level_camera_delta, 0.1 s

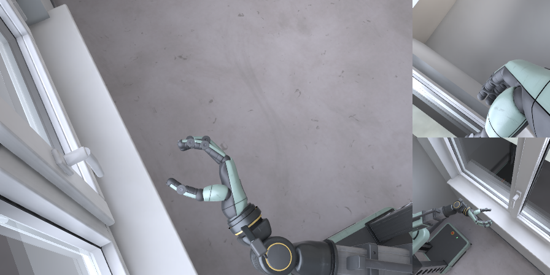R -46 754 228, -96 -12 25, 26 -15 95, 55, tips 15 13 124, 21 83 126, 4 83 125, -12 82 122. Camera 2090, 0 94 35, 100 0 0

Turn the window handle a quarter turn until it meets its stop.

R465505520500472501497t500506499i500497500m500498500r500498500
